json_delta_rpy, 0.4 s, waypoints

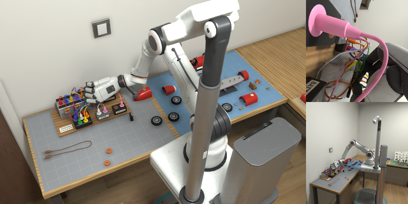R 722 227 94, 81 46 -36, -47 88 7, 0, tips 22 54 154, 26 78 157, 9 63 92, -15 60 81, -31 59 74. Base. Camera -463 567 1269, 58 -36 -73, -54 -84 -1

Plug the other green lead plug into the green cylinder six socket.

{"arm": {"position": {"x": -0.7, "y": 0.5, "z": -0.4}, "rotation": {"roll": 0.4, "pitch": -0.2, "yaw": 0.0}, "grip": 0.09, "thumb": {"thumb_x": 3.2, "thumb_y": -10.7, "thumb_z": 0.7}, "index": {"index_x": -2.3, "index_y": 14.3, "index_z": -0.2}, "middle": {"middle_x": -0.7, "middle_y": -1.5, "middle_z": 10.4}, "ring": {"ring_x": 0.3, "ring_y": -2.0, "ring_z": 9.8}, "little": {"little_x": 0.8, "little_y": -3.0, "little_z": 10.6}}}
